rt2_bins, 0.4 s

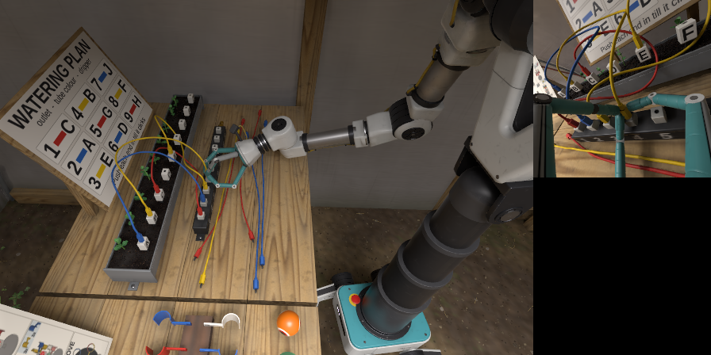R 603 -313 56, 90 24 -36, -20 -50 -84, 8, tips 0 -9 164, 14 6 168, -7 0 164. Base. Camera 473 331 786, -8 -65 -76, -99 11 1

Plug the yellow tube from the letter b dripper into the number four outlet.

0 128 128 131 128 128 128 209 128 123 130 134 131 130 119 134 131 128 128 128
